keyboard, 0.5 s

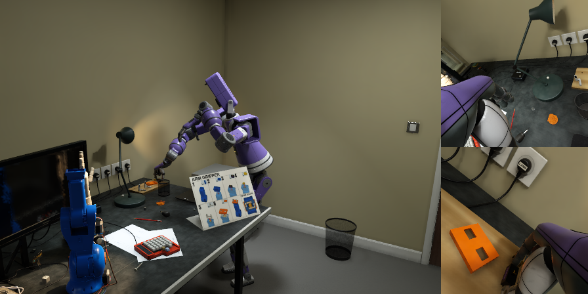R -445 872 2581, -1 100 1, -88 -2 47, 21, tips 15 22 124, 15 72 125, 6 44 74, -10 40 66. L -190 485 2214, 0 100 0, 94 0 34, 96, tips 15 12 123, 21 -106 124, 4 -106 125, -13 -107 122. Base. Camera 908, 0 23 97, 100 -1 0

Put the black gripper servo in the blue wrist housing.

R> x10 thumb 0 5 0 index 0 -6 0
